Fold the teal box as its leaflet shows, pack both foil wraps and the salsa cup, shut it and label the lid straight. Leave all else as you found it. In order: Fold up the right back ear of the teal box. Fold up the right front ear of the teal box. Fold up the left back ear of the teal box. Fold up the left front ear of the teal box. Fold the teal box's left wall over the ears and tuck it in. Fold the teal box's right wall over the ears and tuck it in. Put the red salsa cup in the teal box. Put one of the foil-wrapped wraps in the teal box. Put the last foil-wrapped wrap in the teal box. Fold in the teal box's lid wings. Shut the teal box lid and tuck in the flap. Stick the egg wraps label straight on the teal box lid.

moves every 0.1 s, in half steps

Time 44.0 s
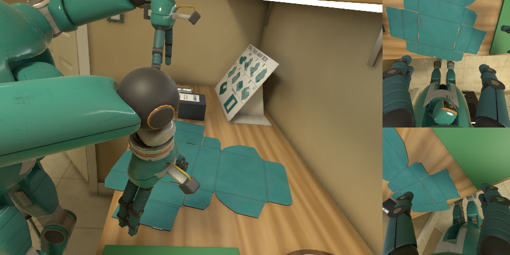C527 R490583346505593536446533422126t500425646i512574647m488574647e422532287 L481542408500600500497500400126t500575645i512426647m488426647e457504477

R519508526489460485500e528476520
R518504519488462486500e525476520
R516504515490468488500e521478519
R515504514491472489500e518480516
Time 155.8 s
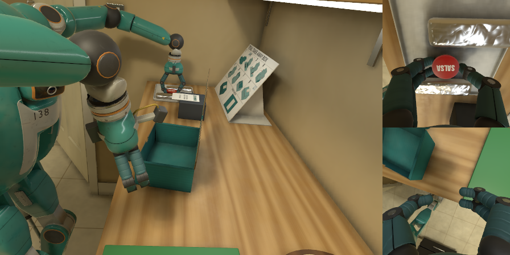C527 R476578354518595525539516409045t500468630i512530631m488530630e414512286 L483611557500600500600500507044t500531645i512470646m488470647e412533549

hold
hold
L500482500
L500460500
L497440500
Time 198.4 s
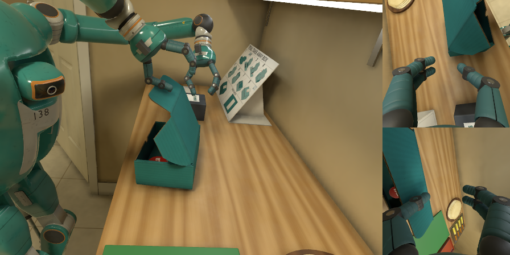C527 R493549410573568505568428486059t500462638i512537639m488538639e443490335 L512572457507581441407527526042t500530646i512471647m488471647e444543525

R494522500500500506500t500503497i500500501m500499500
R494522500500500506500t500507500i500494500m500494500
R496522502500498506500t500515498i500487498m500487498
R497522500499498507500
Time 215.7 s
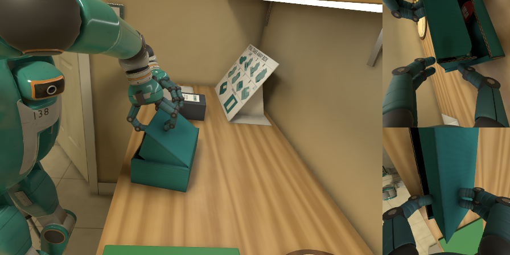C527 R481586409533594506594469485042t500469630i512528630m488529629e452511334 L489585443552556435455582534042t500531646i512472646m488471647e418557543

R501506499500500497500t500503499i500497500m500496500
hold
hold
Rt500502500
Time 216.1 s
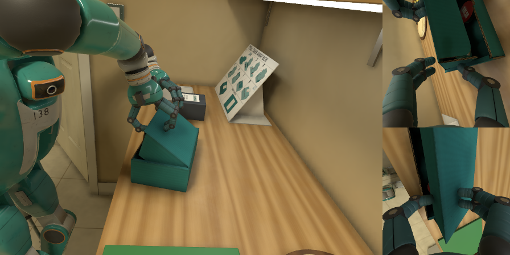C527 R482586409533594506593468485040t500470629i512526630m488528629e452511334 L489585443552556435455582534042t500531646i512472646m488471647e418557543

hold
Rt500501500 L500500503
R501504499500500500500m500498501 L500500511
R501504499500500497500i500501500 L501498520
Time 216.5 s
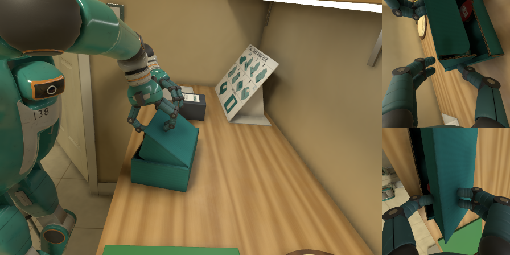C527 R482586409534594506593467485040t500470630i512526630m488528629e452511334 L489585445552556435455582534042t500531646i512472646m488471647e417556544

R501506499498498496500t500500499i500501501 L500498524
R500508500498498496500e500496503 L500498524500500503500
R497512500498500493500t500499500m500499500e502496507 L500500524
R494516500500500489500 L499498521
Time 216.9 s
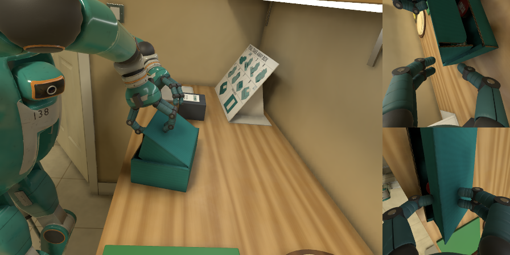C527 R482587409539592505591462486041t500469629i512527630m488527630e452510335 L489585450551556435454582534042t500531646i512472646m488471647e414552547

R492520500499500486500m500500501 L499500513
R492522500498502482500i500501500
R490526499496502480500
R492524500496502480500
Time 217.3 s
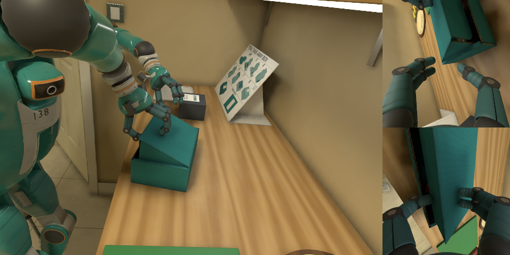C527 R480591409552585504585449486043t500468629i512528631m488529630e454512337 L489585451552556435454582534042t500531646i512472646m488471647e412550548

R494516500
R499508499500500497500
hold
hold
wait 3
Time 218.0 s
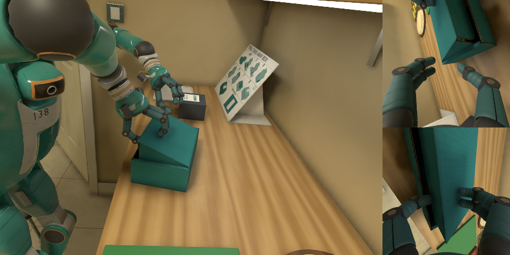C527 R480592409555584503583446486043t500468629i512528631m488529631e454513339 L489585451552556435454582534042t500531646i512472646m488471647e413550548

L500502500
hold
hold
hold
R497502500499500504500m500499500
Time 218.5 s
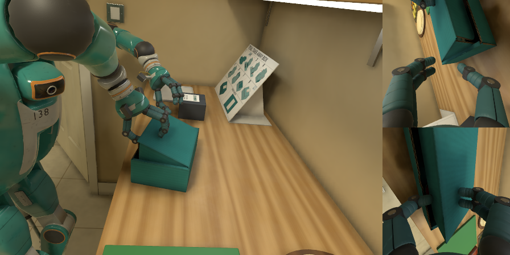C527 R480592409555584503583446486043t500468629i512528631m488530631e454513339 L489585451552556435454582534042t500531646i512472646m488471647e412551548

R492502500499500507500m500501500
R490502502499500507500t500498500i500502500m500501500
R490502502499502507500t500497500i500503500m500502500
R490502502499502507500t500496501i500503501m500503503
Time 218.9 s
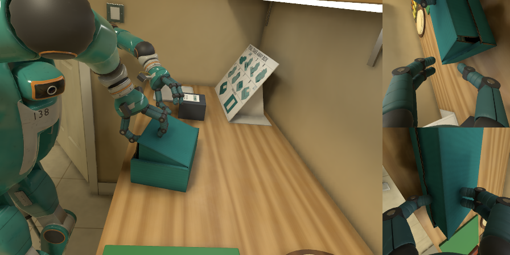C527 R478592409550586502586451486049t500466630i512531631m488534631e454513339 L489585451552556435454582534042t500531646i512472646m488471647e412551548

R490500502498500509500t500494506i500505506m500503507
R490500502499500513500t500495507i500505507m500502507
R490502502502500521500i500505508m500503508
R490504499503498530500i500504504m500503506
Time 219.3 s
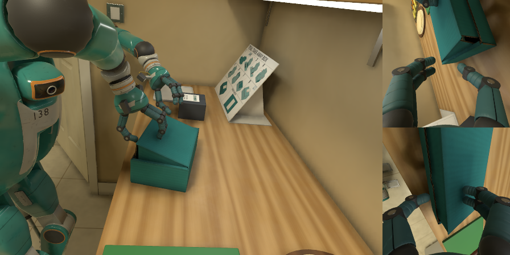C527 R475592410539592502591461486061t500461636i512538639m488540640e454513339 L489585451552556435454582534042t500531646i512472646m488471647e412551548

R490504499504498537500t500501501i500501501m500502505
R492508500506500538500
R494510500506500538500m500498501
R496516499506498535500t500499500
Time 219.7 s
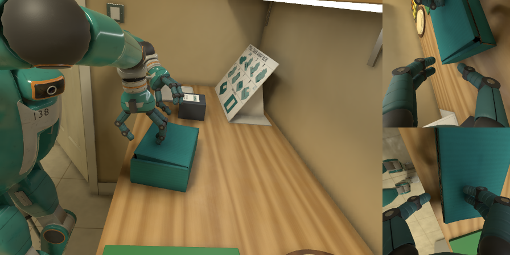C527 R472594410513599506598488486062t500462637i512538639m488544643e454515336 L489585451552556435454582534042t500531646i512472646m488471647e412551548

R496522499506498532500m500495499
R496518499502500521500m500494498
Rm500493498
Rm500492498
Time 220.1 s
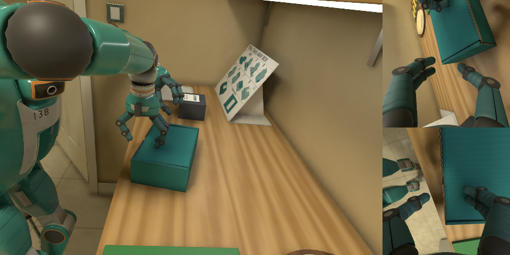C527 R472595410502600507599499487062t500461637i512538639m488543641e455519335 L489585451552556435454582534042t500531646i512472646m488471647e412551548

Rm500492498
R499502499 L499500507t500496500i500504500m500505500
R499484499m500495499 L488506543491496495500t500495500
R500464497t500498504i500505506m500502507 L478512574485494489500t500495500i500504500m500505500
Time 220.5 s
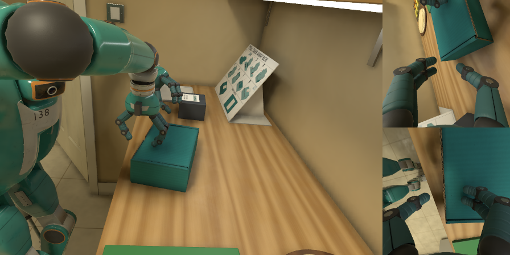C527 R471593410501600507599500487059t500461637i512538639m488535639e455519335 L487586457554552434455584530036t500527646i512474646m488475647e408548550

R500466494503502500500t500497506i500504506m500505506 L479510567487496491500t500495500i500504500m500505500
R502482491503504500500t500497506i500504505m500507505 L487506537493498493500t500499500i500500501m500501500
R505494488501506501500i500501502 L494508516496500496500t500492498i500505499m500506498e496452502
R502494489500506500500e494488492 L495506517496498499500t500498500i500503500m500502500e508424497
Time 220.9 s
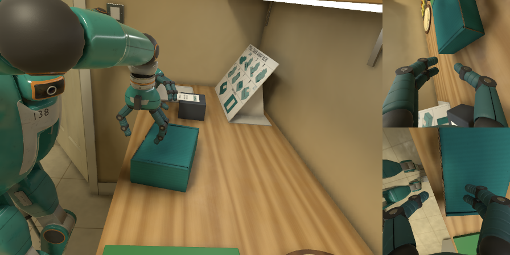C527 R472590408501600509599500484069t500457644i512543645m488542645e453517332 L485588465557546432459588524027t500522645i512477646m488479646e399538553

R501492490501506499500e494488497 L498502528496496496500t500492498i500506499m500506499e507424493
R501490490503506500500t500499500e494494495 L494502530496496496500t500501501i500501501m500499501e503440494
R501496490503506500500e497502492 L491508527494498497500e498462496
R504494490503506500500e495496487 L492506523496500499500
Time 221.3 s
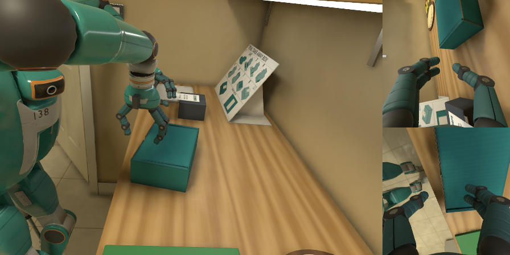C527 R472588406502599510598500479070t500456644i512543645m488543645e452515330 L483588471561541432461590520024t500521645i512480647m488480647e400524552

R505490480504512498500e489494476 L489510539493498496500i500499500m500499500
R507484460507522498500e477494451 L480514569486494492500
R508478444511530500500e466492433 L473516592481494488500
R509480437513534501500e462492429 L473518597481496488500
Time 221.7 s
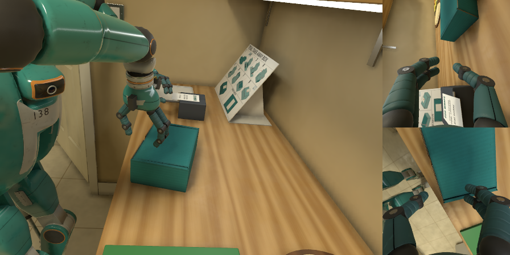C527 R474584397505599516592501462070t500456644i512543645m488543645e447513320 L479590487565530430467594509026t500522646i512479647m488479647e394521553

R512482437513534501500 L480522598484496488500
R513478439513534501500 L495524596487496488500
R510476439514534502500 L509528596490498491500
R510480439513534504500 L522532594495500493500
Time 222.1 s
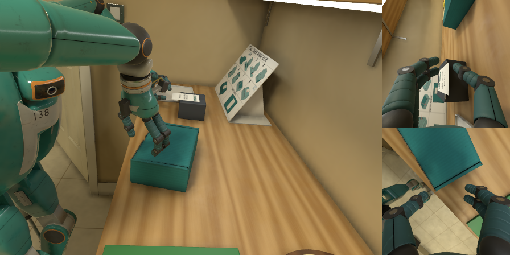C527 R476580385509597523581506442070t500456644i512543645m488543645e438512305 L478595506569519430474596500026t500522646i512479647m488479647e393524553

R508484450511526502500 L521526574
R505492474506514500500 L513514536
hold
R501500501499500501500
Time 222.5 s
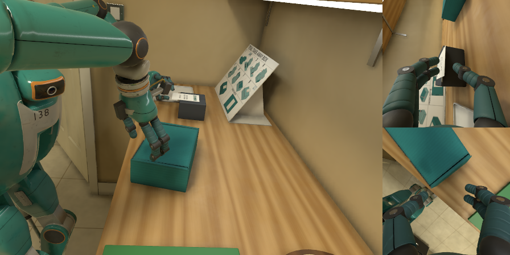C527 R477578378511596527573510433070t500456644i512543645m488543645e432512299 L481598515569518429475597500026t500522646i512479647m488479647e396528554

R501500501
hold
L504500498t500499500i500501500
L511500491500500497500t500496499i500503499m500503499
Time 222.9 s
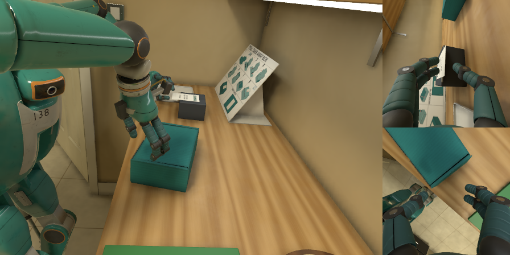C527 R477577379511596526573510433070t500456644i512543645m488543645e432512300 L481598515569518430475597500026t500522646i512479647m488479647e396528554

L518500484t500497500i500503500m500502500
L521500484t500498500
L521500484500498500500t500495498i500504499m500504499
L519500482t500499500i500501500m500500501
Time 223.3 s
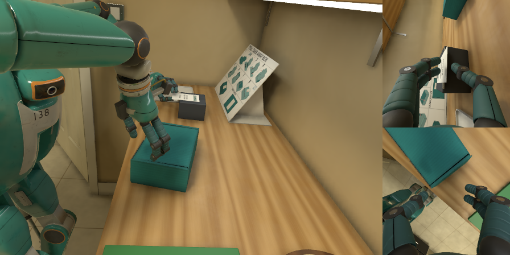C527 R477578379511596526573510433070t500456644i512543645m488543645e432512300 L485598512569517430476597500019t500518645i512482647m488481646e398530553

L515500487t500496499i500503499m500503499
Lt500501501i500501500m500501500
L501500499t500499500i500502500
Lt500500501m500501501
Lt500497501i500504501m500503501
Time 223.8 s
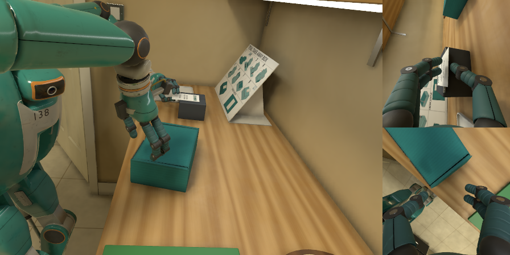C527 R477578379511596526573510433070t500456644i512543645m488543645e432512300 L487598510570517430476597500015t500516645i512485646m488483646e399531553

Lt500496501m500504501
Lt500495500i500504500m500505500
Lt500494500i500506500m500506500
Lt500494500i500506500m500506500
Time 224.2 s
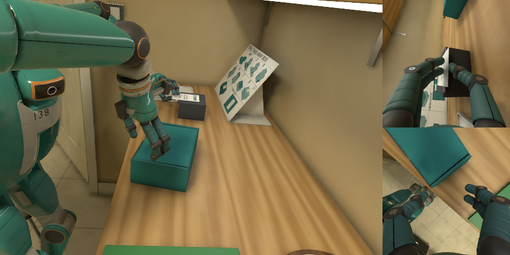C527 R477578379511596526573510433070t500456644i512543645m488543645e432512300 L487598510570517430476597500004t500510646i512490647m488489647e399531553

Lt500495500i500505500m500506500
Lt500496500i500505500m500506500
Lt500497498i500502499m500504498
Lt500493496i500505497m500506496
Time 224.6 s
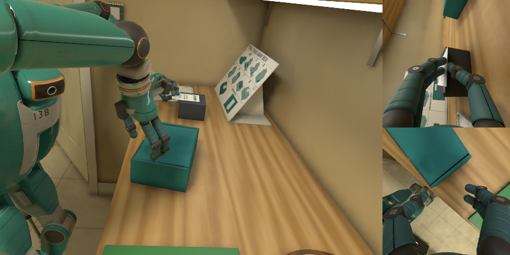C527 R477578379511596526573510433070t500456644i512543645m488543645e432512300 L487598510570517430476597500000t500508646i512493647m488491648e399531553

Lt500489494i500507496m500509495
hold
Li500507497
hold
hold
Lm500509496
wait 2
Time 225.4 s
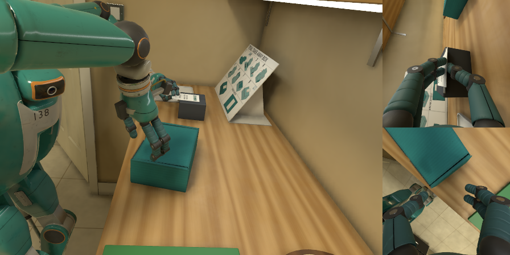C527 R477578379511596526573510433070t500456644i512543645m488543645e432512300 L488598510570517430476597500000t500506645i512494646m488491647e399531553

R507500493506512503500 L497486503500500503500i500507497
R514500485512526505500 L496472504500500506500
R516498482513532507500 L495460506500500506500
R516498482513530509500 L497452503500500508500
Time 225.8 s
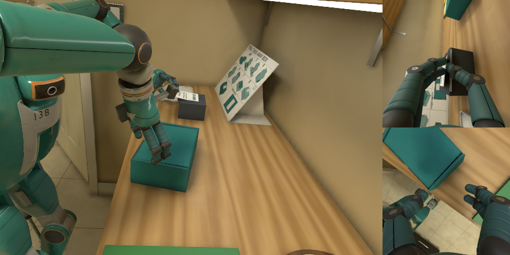C527 R480577376512594531562517423070t500456644i512543645m488543645e430513298 L487593511569519430473596500000t500506645i512494646m488492646e396526553

R518498484513530509500e487500491 L499442499499500513500
R518500484513530509500e487498491 L501436493501502514500
R516500482513530509500 L502442472502506515500
R516502482513530509500 L502458445502512515500
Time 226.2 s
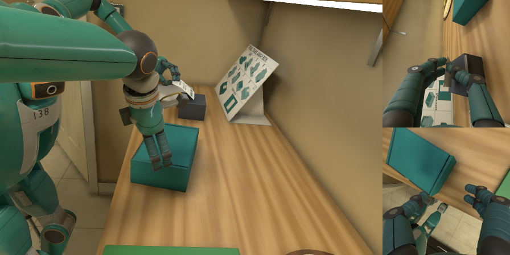C527 R484577373512592537541530414070t500456644i512543645m488543645e428514295 L487581508565527429463593501000t500506645i512494646m488492646e391517552

R518496484513528509500 L507464422502516513500
R518498484512528511500 L508474412503518511500
R511502488509520508500 L506484432503514508500
R507500493504512504500 L503490459500508506500
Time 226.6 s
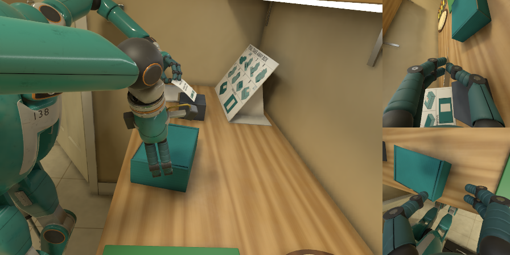C527 R487577370514589543521539411070t500456644i512543645m488543645e426515293 L488575491554533423456590508000t500506645i512494646m488492646e393517552

R504498496503508503500 L500492473500506503500
R504500498503506503500 L500494476500506503500e514498497
R506500497503506503500 L503496476499506501500i500508496m500507497e515492495
R504500496503506503500e499502499 L502494474499506501500e518488492
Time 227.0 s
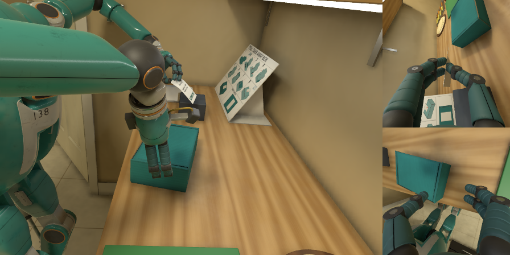C527 R488577369514589544516542411070t500456644i512543645m488543645e426515293 L488574486550534420455589510000t500506645i512494646m488492646e396517551

R504500496504508501500e497500497 L502496474500504503500e518486492
R505500494506510503500 L502490469502506504500e519486491
R509502490509516508500e499502499 L502490445502510507500e535484486
R515498487510522509500e496504496 L505484418500512508500e550478478
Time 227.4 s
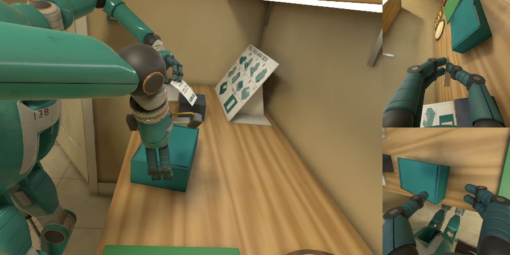C527 R490576368515587547506546412070t500456644i512543645m488543645e425515292 L488572477545536418452587513000t500506645i512494646m488492646e402514549

R509502490507516507500 L505488404499510510500e557482476
L500490405500506508500e553488475
R500498500500500500500 L498496411502502507500e547484475
L496498412500498506500e547484473
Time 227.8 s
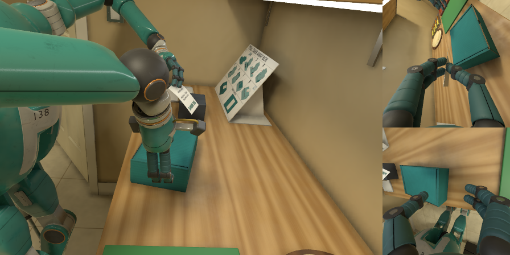C527 R491576366515586548499549413070t500456644i512543645m488543645e424516292 L489570457538539416448584515000t500506645i512494646m488492646e414510544

L495504411500494506500e548496474
L495506411502492507500e547512478
L495508414502492507500e549530480
L495498417500492506500e543550486
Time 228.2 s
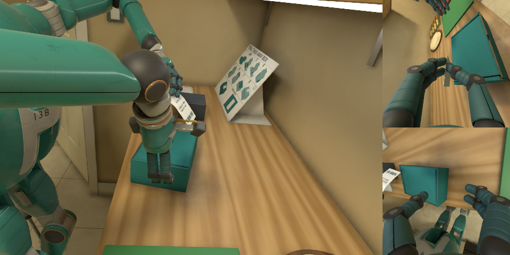C527 R491576366515586548499549413070t500456644i512543645m488543645e424516292 L488571437540542418443581513000t500506645i512494646m488492646e424512538

L492508417502492507500e549570482
L494508415500490506500e554574474
L498500414499490504500e558562461
L498504419500492506500e558552452
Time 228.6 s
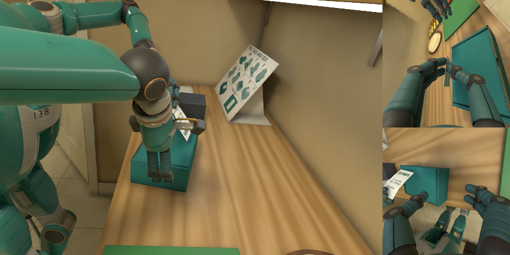C527 R491577366515586548499549413070t500456644i512543645m488543645e424516292 L487573419543544421438578510000t500506645i512494646m488492646e436526532

L499500450500494503500
L498500485
L499500501
hold
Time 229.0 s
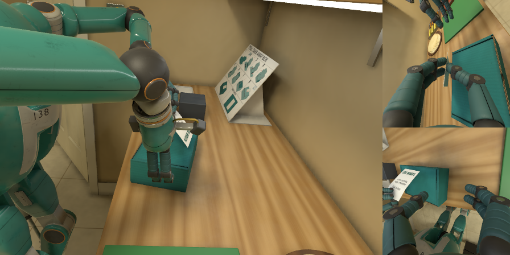C527 R491576366515586548499549413070t500456644i512543645m488543645e424516292 L486573412544545423437577509000t500506645i512494646m488492646e441530528

R500502506499500501500 L500502500
R503502532492498503500 L497514497496498502500
R505500565483496506500 L494524497493496502500
R509500582481494509500 L493528502492494503500
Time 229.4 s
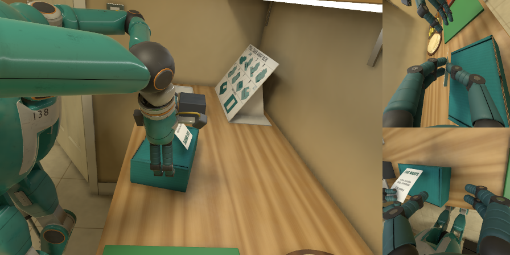C527 R491577373512589543499543410070t500456644i512543645m488543645e430515297 L486575412545543422436577506000t500506645i512494646m488492646e441535529

R510500583478494509500 L493528502492494503500
R507502580479494508500 L489526500494496500500e489554506
R506500573482496508500 L486524501e489546506
R503500547489498506500 L485524502e487538505
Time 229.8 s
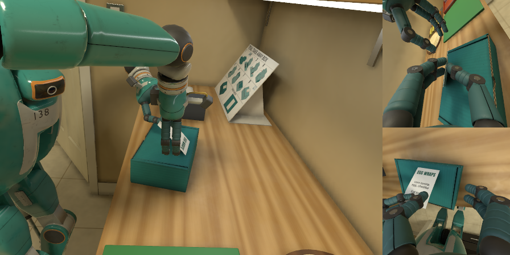C527 R493577390505596529501529404070t500456644i512543645m488543645e444512315 L484581412547541422435576500000t500506645i512494646m488492646e439546530

R501500517496498502500 L485522502e487534505
L483522501e487532505
L486526501e489534503
L489526500i500509496m500506498e487534502
